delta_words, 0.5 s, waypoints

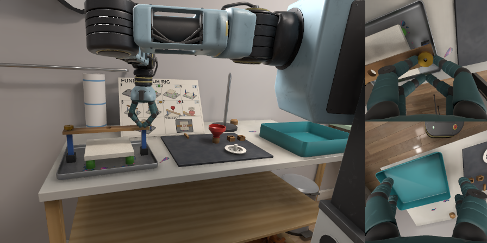R 573 49 847, 0 100 0, -100 0 -3, 112, tips 19 -66 131, 19 66 131, -19 66 131, -19 -66 131. L -128 206 711, 0 100 0, 100 0 4, 21, tips 19 17 131, 19 -20 131, -19 -7 127, -19 7 127. Base. Camera 338, 1 26 97, 100 -6 0

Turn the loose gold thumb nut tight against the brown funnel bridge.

R right 1 L left 16 up 1 away 7 cw 53 close 15t500491497i500515495m500501499r500498500 B500500499
